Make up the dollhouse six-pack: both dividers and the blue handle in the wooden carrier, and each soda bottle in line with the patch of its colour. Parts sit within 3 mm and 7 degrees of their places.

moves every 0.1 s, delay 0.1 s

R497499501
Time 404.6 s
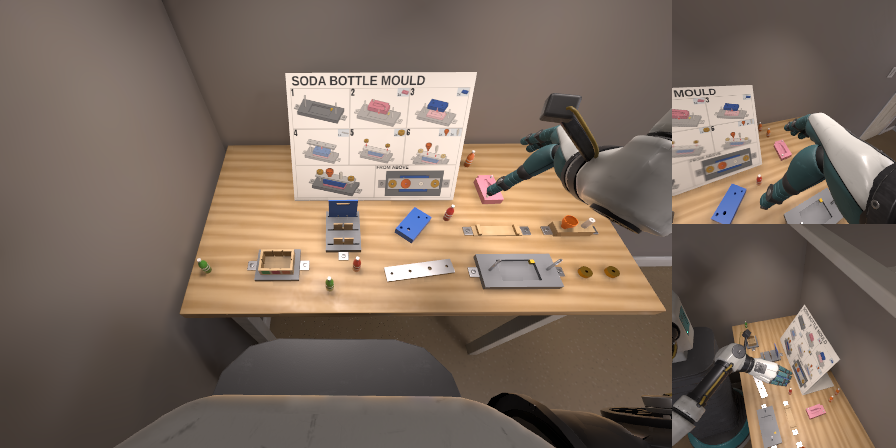C557 R574587334474586544566483573096t515488623i521606624m504606625r487607622l472604602e628544241

hold
Ri501500500r500489501l500498501
Ri502500500m501500500r500458494l502476507
Rm502500500r502437467l506446496
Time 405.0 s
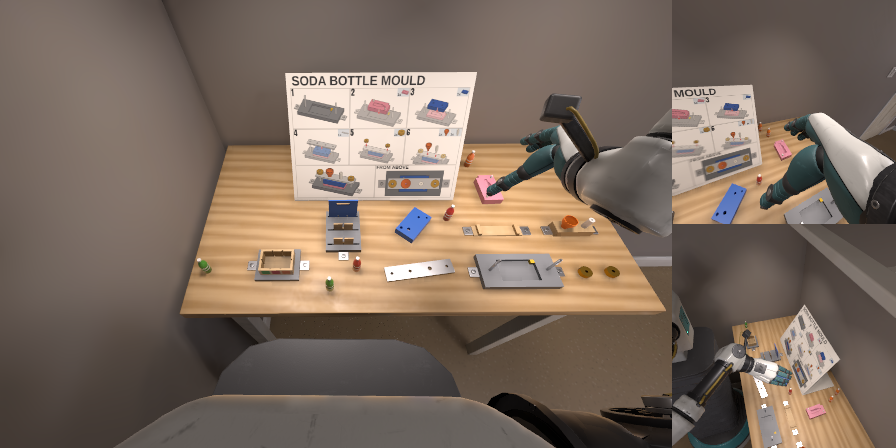C557 R574587334474586544566483573096t515488623i522605624m504606625r487598623l472602604e628544241

Rm502500500r503452448l507440467
Ri501500500l504464455
Rl501491467
Rl500501488
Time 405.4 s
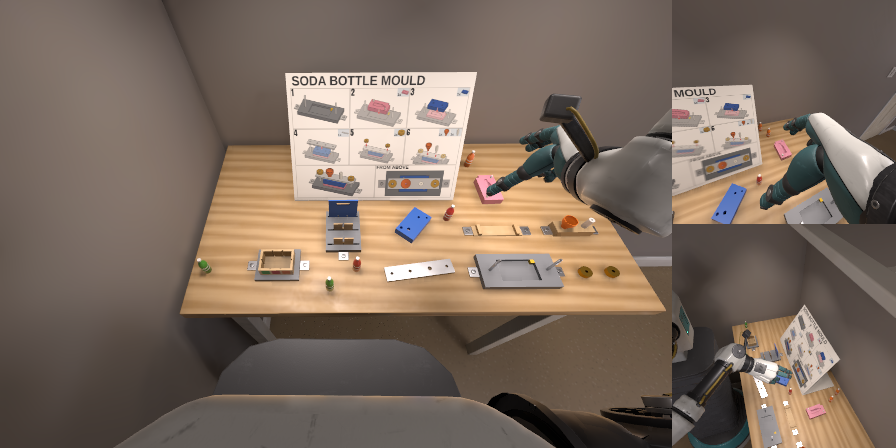C557 R574588334474586544566483573096t515488623i524605624m506606625r490540571l478538565e628544241

Rt500501500i500499500m500499500r500500495l501501494
R497498502t500512501i500485501m500488500
R497497502i500485501
Rt500514501i500488500m500488500
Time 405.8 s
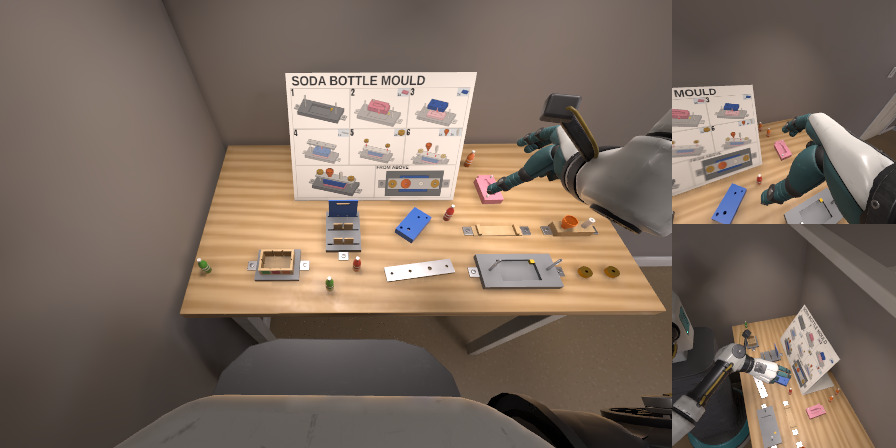C557 R574587334474586544566483573087t515495624i524595626m506599625r490540566l479539560e628544241

R498497501t500512500i500489500m500488500
Rt500513500i500488500m500488500
Rt500513500i500488500m500488500
Rt500511500i500488500m500488500
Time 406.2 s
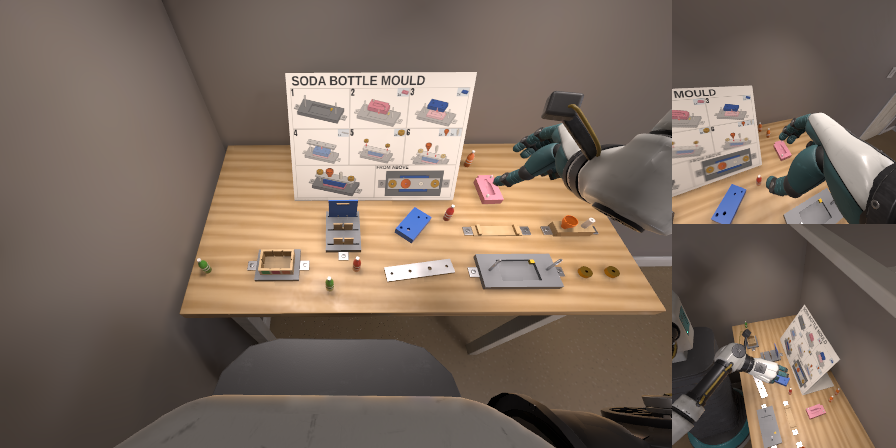C557 R574587334474586544566483573052t515513624i524578625m506582625r490540566l479539560e628543241

Rt500510500i500488500m500488500
Rt500509500i500488500m500488500
Rt500510500i500494500m500488500
Rt500510500i500495500m500494500 B498499505
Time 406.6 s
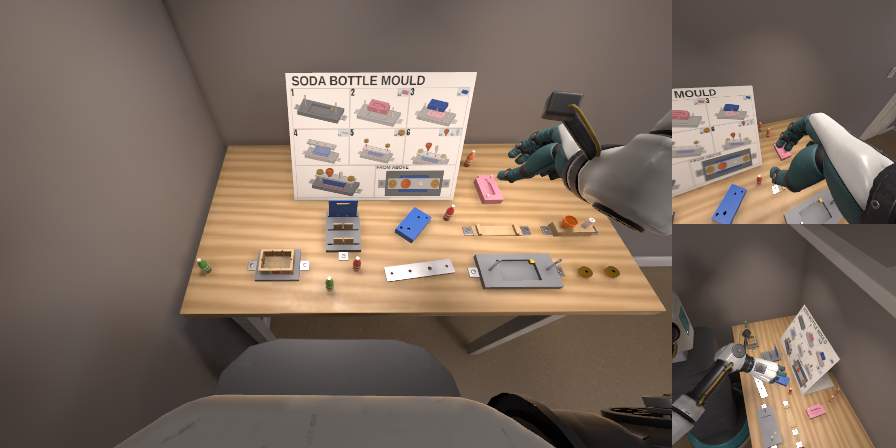C557 R574587334474586544566483573025t515525625i524564626m506566626r490540566l479539560e628543241

Rt500504500m500496500 B495497513
Rt500500499i500499500 B491495522
Rt500505499i500496499m500495499r500501499l500500499 B487493530
Rt500501500i500499500m500499500r500501500l500501500 B484491539
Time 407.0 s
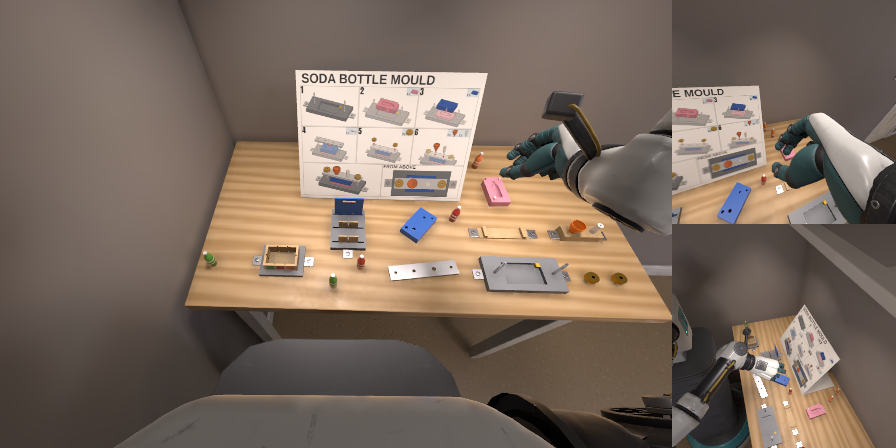C557 R574587334474586544566483573016t515531624i524561625m506561625r490540566l479539559e628543240

Rt500505499i500497499m500498499r500500499l500500499 B481489547
Rt500500501i500501500m500501500r500500501l500500501 B478488553
Rm500501500 B476487559
B473485567
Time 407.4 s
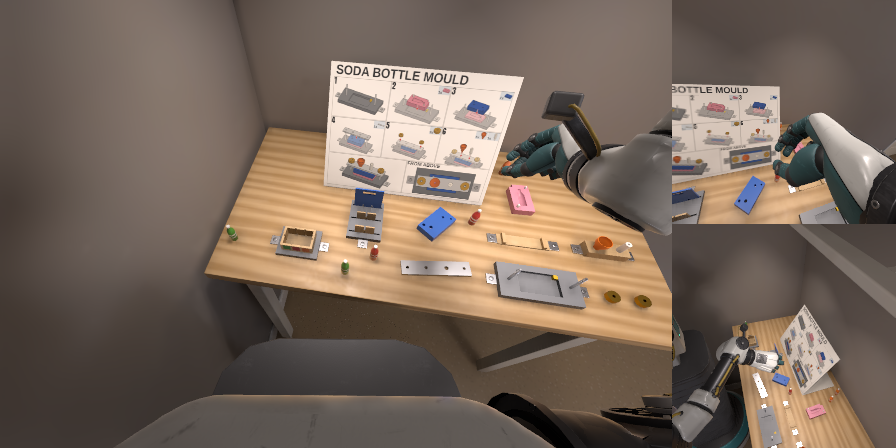C557 R574587334474586544566483573013t515533625i524560625m506561625r490540566l479539560e628543241

B472483571
Ri500501500 B470482576
B469481578
B468481580
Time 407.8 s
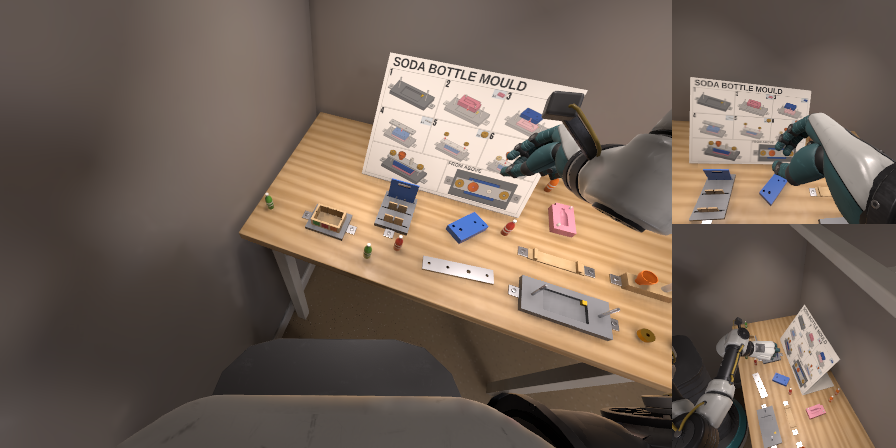C557 R574587334474586544566483573014t515532625i524561625m506561625r490540567l479539560e628543241

B466480583
B466480584
B467480583
B468480582
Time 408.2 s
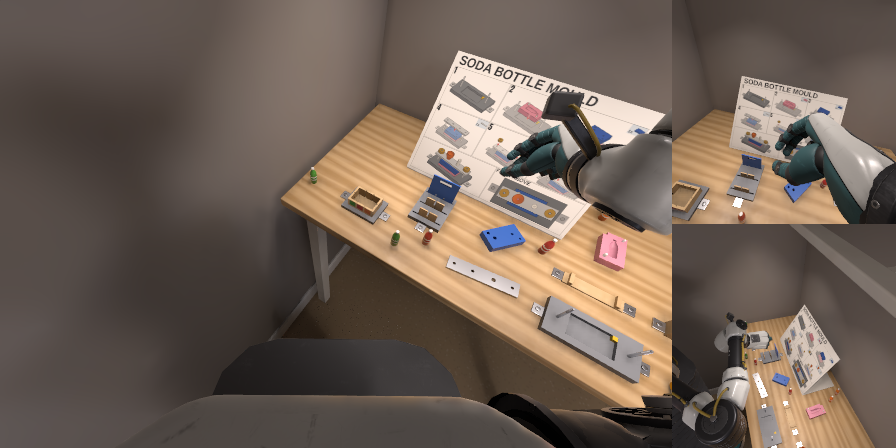C557 R574587334474586544566483573014t515532625i524562625m506561625r490540567l479539560e627543239

B469481580
B470482576
B471483571
B472484568
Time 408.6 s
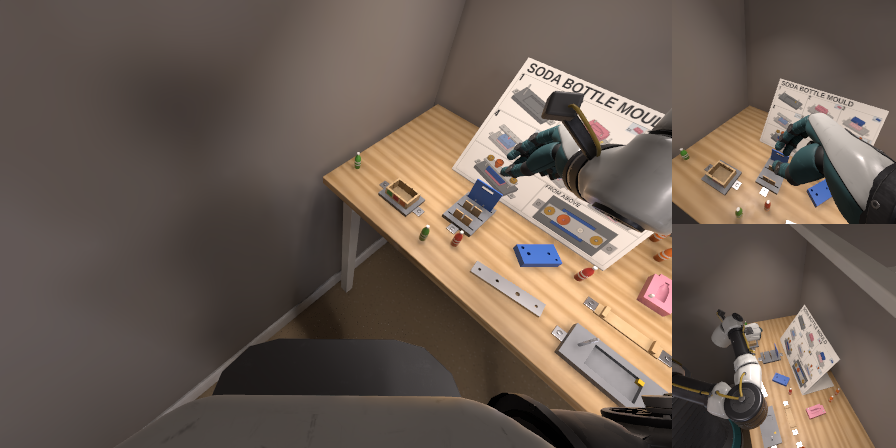C557 R574587334474586544566483573014t515532625i524562625m506561625r490540567l479539560e628543241

B475486562
B478487555
B481489548
B484491540
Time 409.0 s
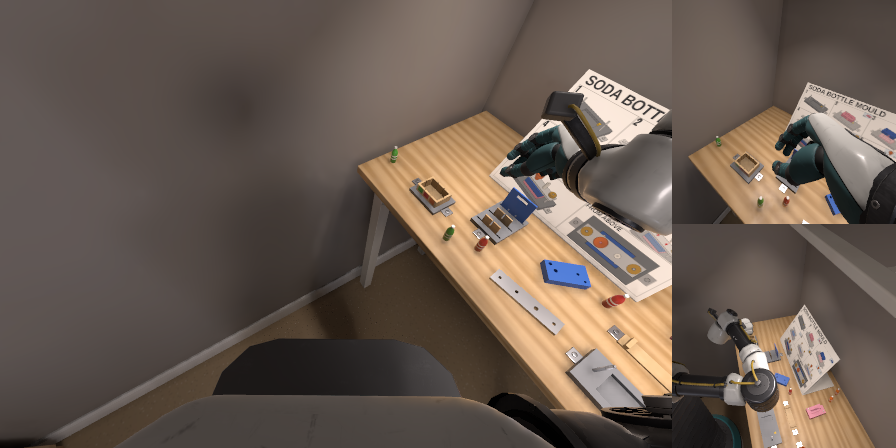C557 R574587334474586544566483573014t515532625i524562625m506561625r490540567l479539560e627544240

B487493532
B490494524
B493497516
hold
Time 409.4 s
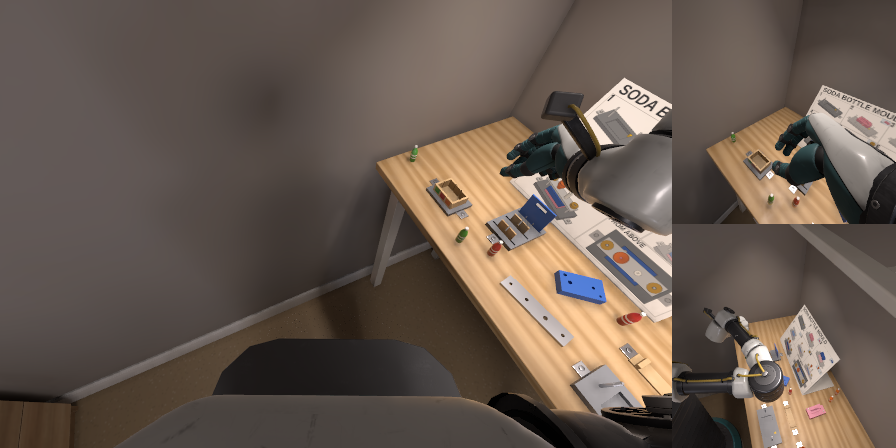C557 R574587334474586544566483573014t515532625i524562625m506561625r490540567l479539560e628544241

hold
hold
hold
hold
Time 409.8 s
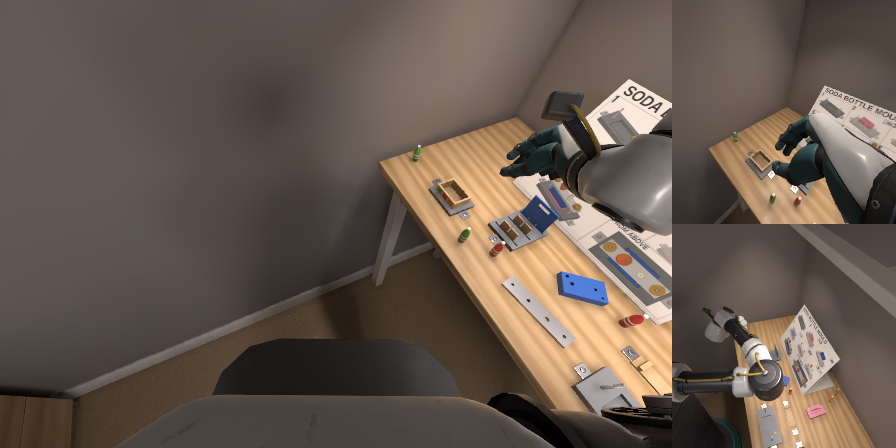C557 R574587334474586544566483573014t515532625i524562625m506561625r490540567l479539560e628544241

hold
hold
hold
hold
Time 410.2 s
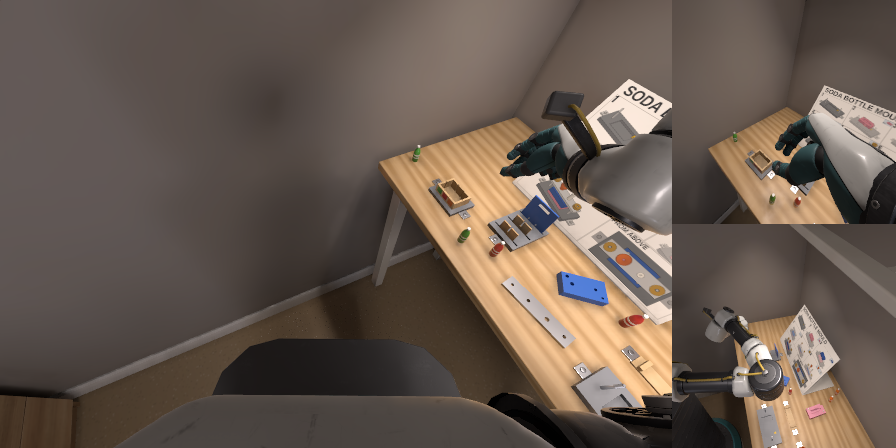C557 R574587334474586544566483573014t515532625i524562625m506561625r490540567l479539560e628543241

R496498507500500505500
R494497513500501512500
R494496520501502518500
R493495524501502522500
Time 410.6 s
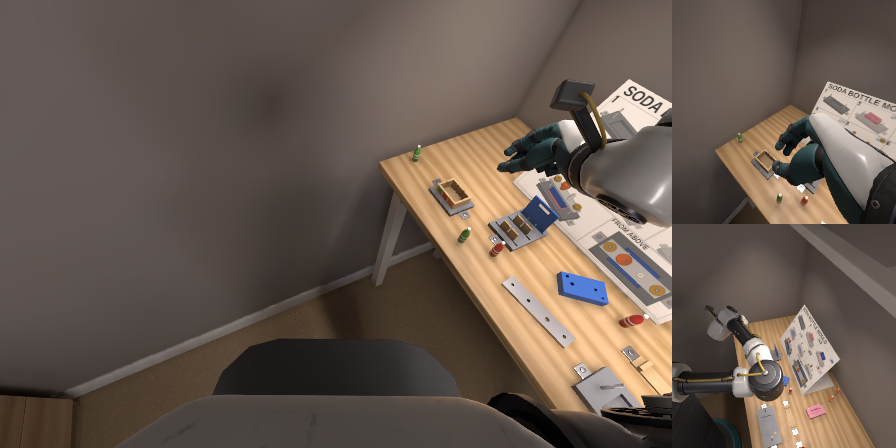C557 R573586338463581545569492572014t515532625i524562625m506561625r490540567l479539560e628547241

R494494526502502523500
R495492526502503524500
R497491526503503524500
R499490525504503524500
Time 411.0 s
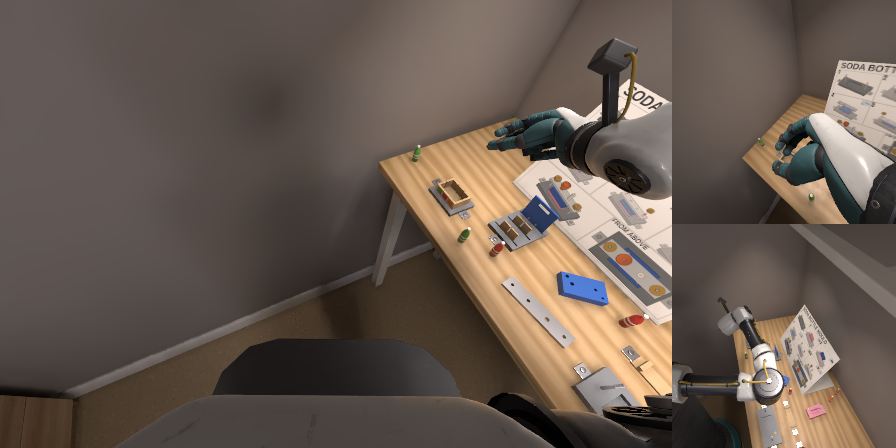C557 R571583348440564549571513570014t515532625i524562625m506561625r490540567l479539560e627560244

R502489525504503523500
R504489525504504523500
R507489525505505524500
R509490524505505523500
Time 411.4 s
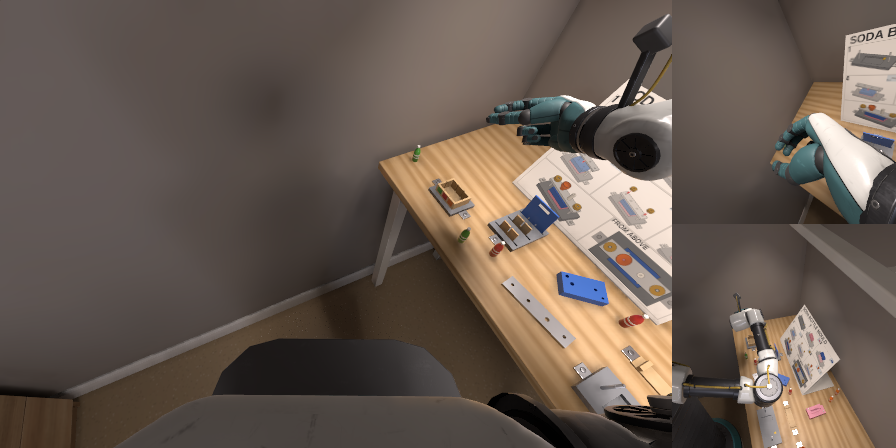C557 R572578358426539555567531567014t515532625i524562625m506561625r490540567l479539560e625571246

R511491521505505521500
R510492518504505518500
R508494513503504513500
R504495509502502509500
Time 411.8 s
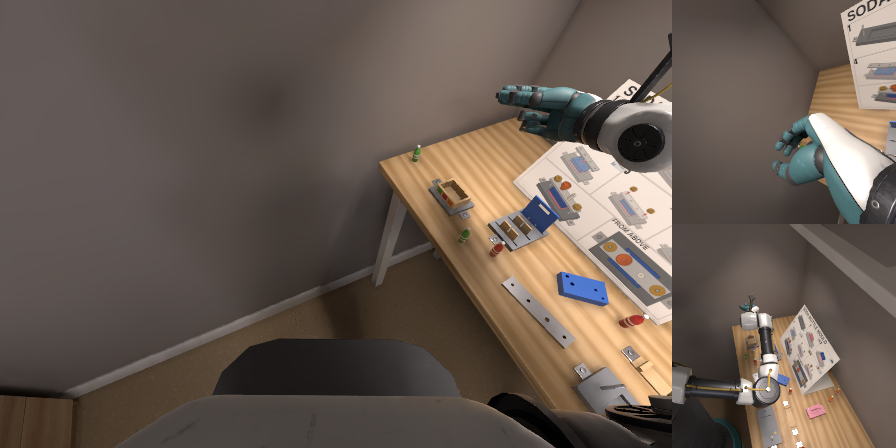C557 R577575365423517561562544566014t515532625i524562625m506561625r490540567l479539560e622578248

hold
hold
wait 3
R498498500
R497497500
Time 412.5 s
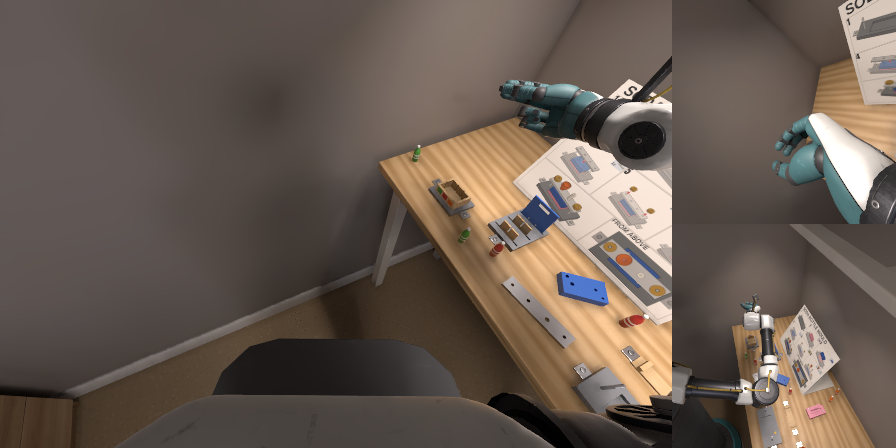C557 R577574366423513562560545566014t515532625i524562625m506561625r490540567l479539560e622580248

hold
hold
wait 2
R496497499501500502500
R493493499502500506500
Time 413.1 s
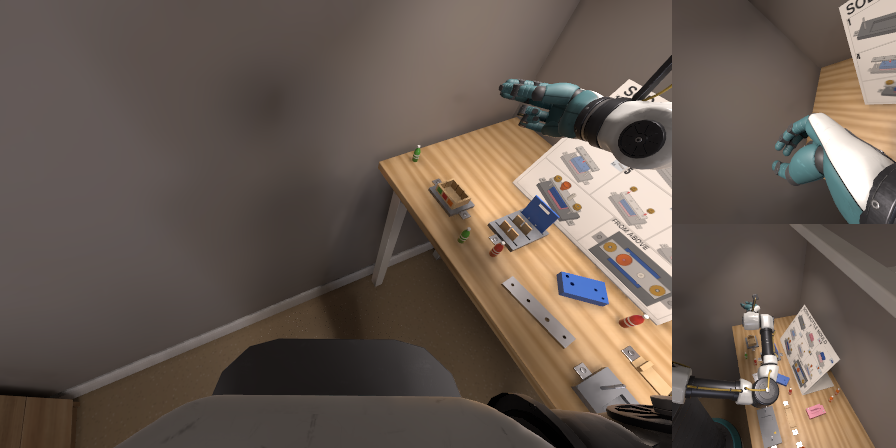C557 R577574366423513562560545566014t515532625i524562625m506561625r490540567l479539560e622580248

R489488499502500511500
R486483498503499516500
R484478498504499522500
R483474497504499527500
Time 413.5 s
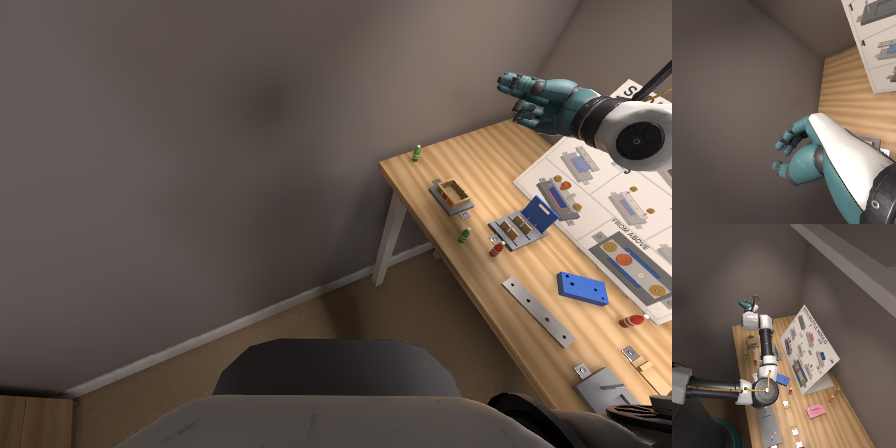C557 R574570366421501562554551567014t515532625i524562625m506561625r490540567l479539560e621581248

R485468495504499532500
R488464494504499537500
R493462493504499543500
R500462493503499547500
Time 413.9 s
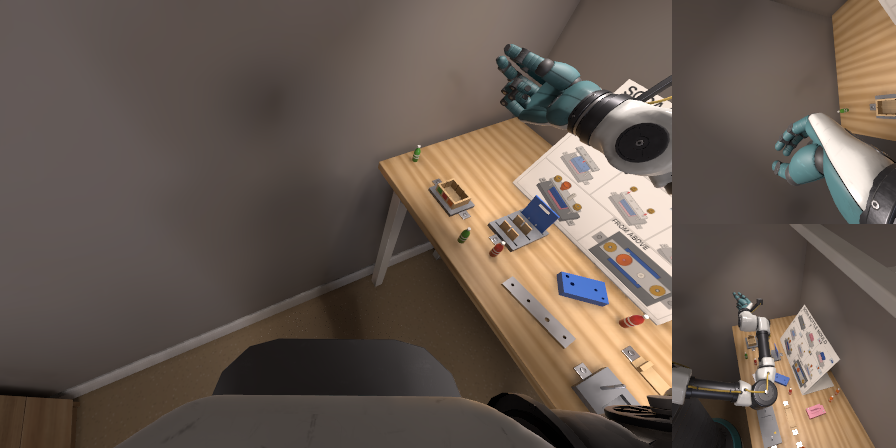C557 R569555364431460560523566571014t515532625i524562625m506561625r490540567l479539560e619586248

R508462493501499551500
R517465494500499555500
R526473495499499558500
R534483497498500561500
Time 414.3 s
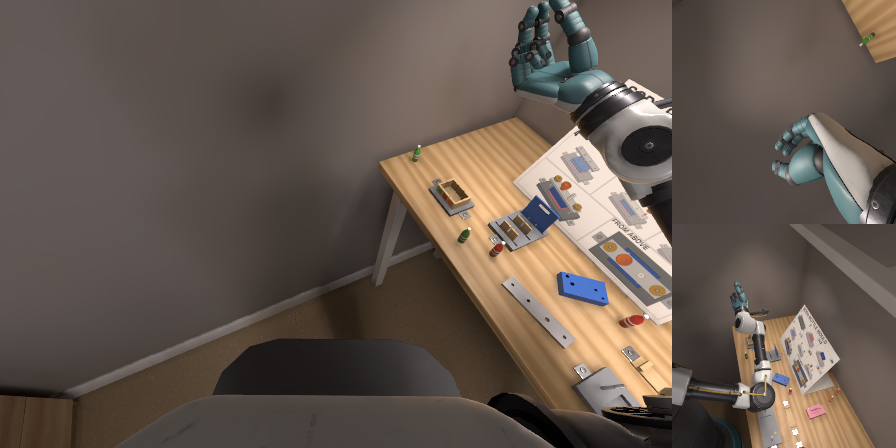C557 R576540361473423558474564572014t515532625i524562625m506561625r490540567l479539560e617591247

R541495499496500563500
R544507500495501565500
R544522501493502564500
R541536502492503565500
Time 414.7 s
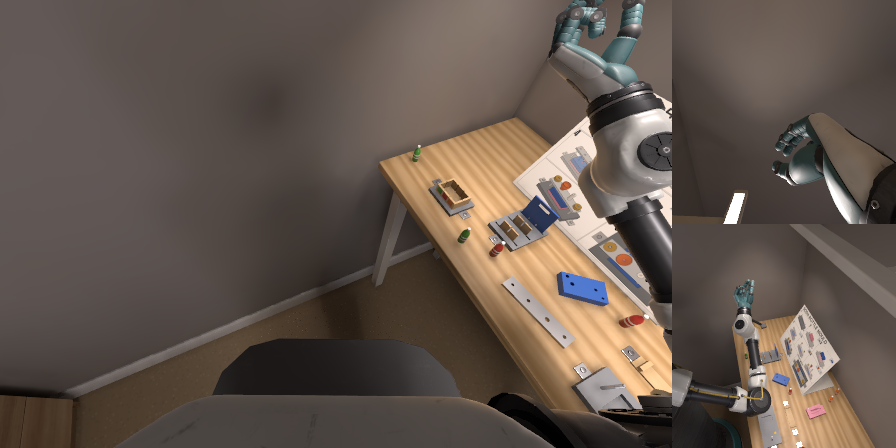C557 R596540360540433563433526570014t515532625i524562625m506561625r490540567l479539560e612598245

R535548502491504564500
R528559500490505562500
R519568497488507560500
R512571494487509556500
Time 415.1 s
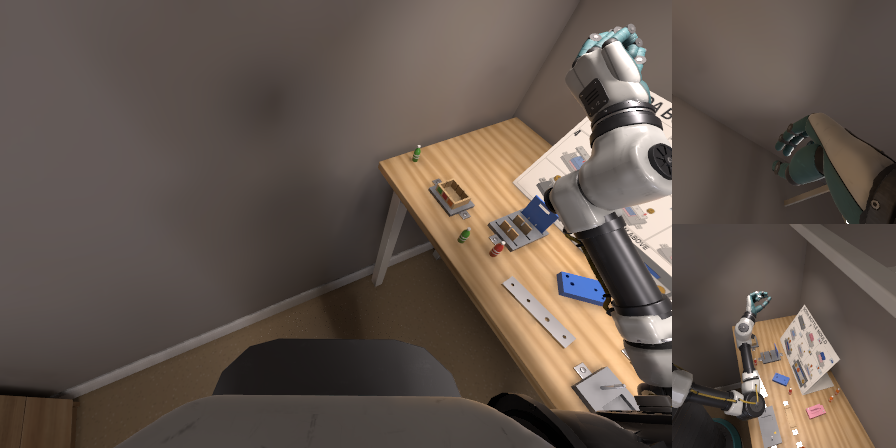C557 R612563361577495564437476574014t515532625i524562625m506561625r490540567l479539560e606606244

R505570490486511551500
R501564487486513544500
R498559484486514539500
R496552483486514534500
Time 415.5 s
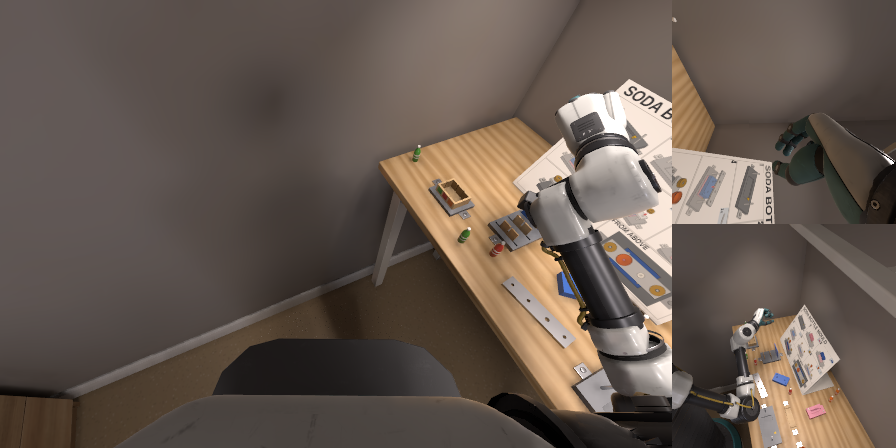C557 R614593356567556548473459587014t515532625i524562625m506561625r490540567l479539560e601611243

R493546481486513529500
R491540481487512525500
R489534482488511521500
R489529483489510518500
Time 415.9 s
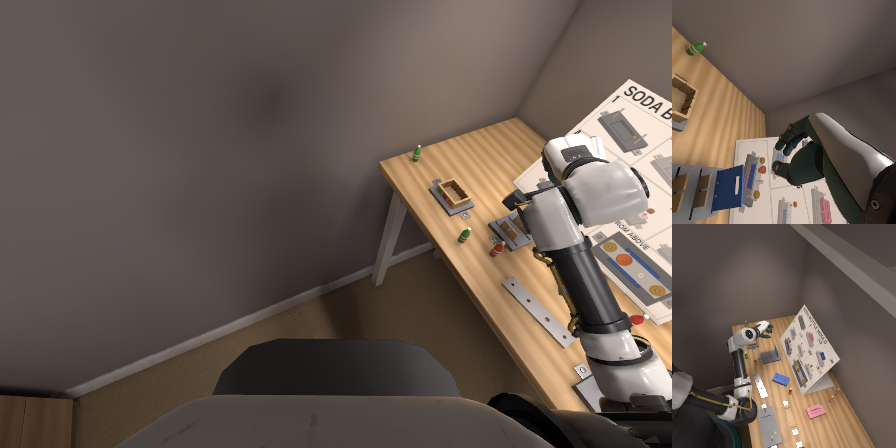C557 R611611349548583527501468595014t515532625i524562625m506561625r490540567l479539560e600612242

R489522485491508514500
R491517488493507511500
R493511492495505508500
R496506495496503504500
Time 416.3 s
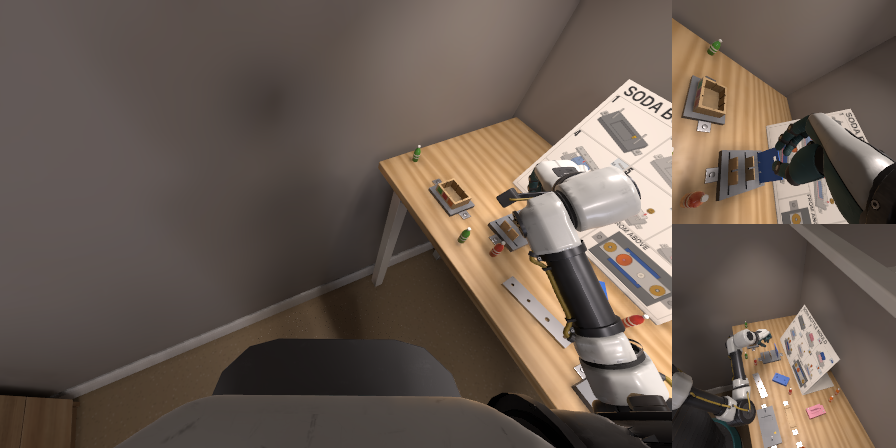C557 R606622341530595510519483597014t515532625i524562625m506561625r490540567l479539560e598614241

hold
hold
R498499501500500500500
hold
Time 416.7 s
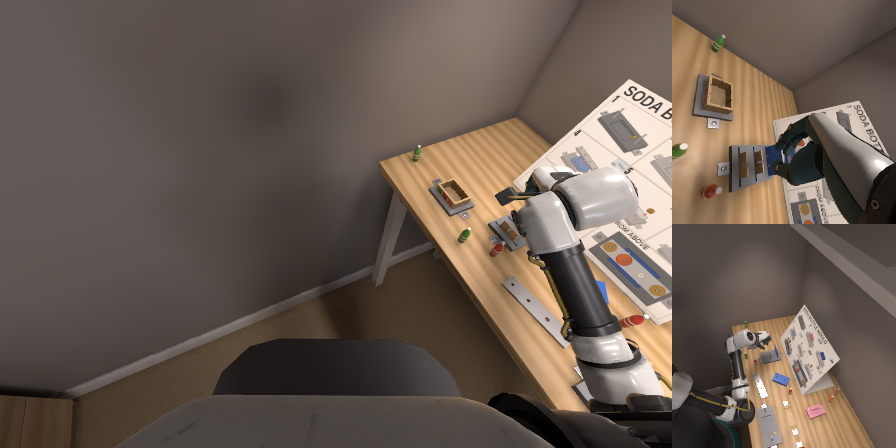C557 R606624340528596507521486597014t515532625i524562625m506561625r490540567l479539560e598614241

R499498500
R499499500501503501500
R498501501502508502500
R496505501502515504500
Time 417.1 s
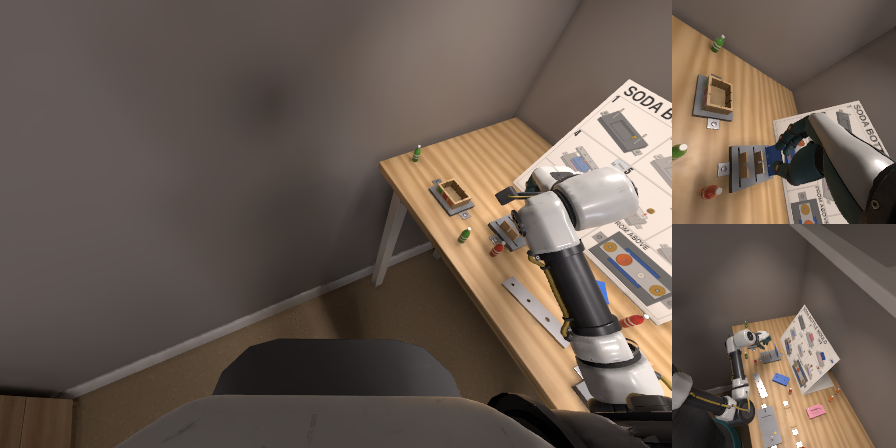C557 R606624340527596508523486596014t515532625i524562625m506561625r490540567l479539560e596616242

R495507502503521505500
R494508502504524506500
R495508502504526506500
R496508501504526506500
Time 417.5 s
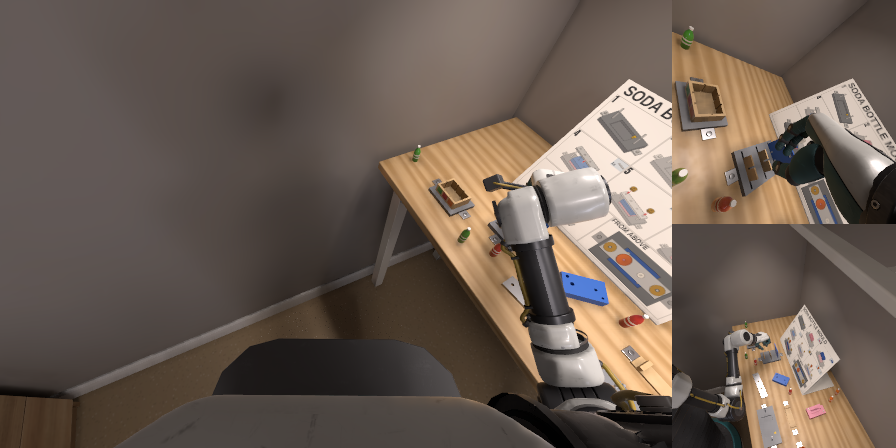C557 R604627341522597505550484585014t515532625i524562625m506561625r490540567l479539560e580624249

R496509501504527506500
R495509501504527506500
R495509501504527506500
R497510500503524505500
